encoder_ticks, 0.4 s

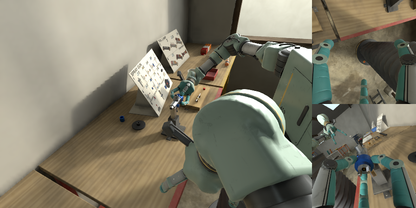R joints 85 70 -126 91 3 75 172, 453 -273 165, 25 97 1, 47 -11 -88, 37, tips 0 -26 146, 23 13 146, -23 13 146. L joints 106 69 -80 131 -95 99 -55, 357 228 291, 10 -37 -92, -2 -93 37, 142, tips 0 82 147, 71 -41 147, -71 -41 147. Torso joints 405. Base. Camera 383 470 644, 20 -80 -57, -98 -21 -6
3012,2846,612,3079,2081,2901,4009,37,0,-26,146,23,13,146,-23,13,146,3259,2831,1134,3534,965,3171,1425,142,0,82,147,71,-41,147,-71,-41,147,405,0,0,2048

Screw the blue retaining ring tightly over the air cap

3024,2846,596,3078,2084,2908,4008,35,0,-27,146,24,13,146,-24,13,146,3260,2831,1135,3535,966,3172,1425,142,0,82,147,71,-41,147,-71,-41,147,405,0,0,2048
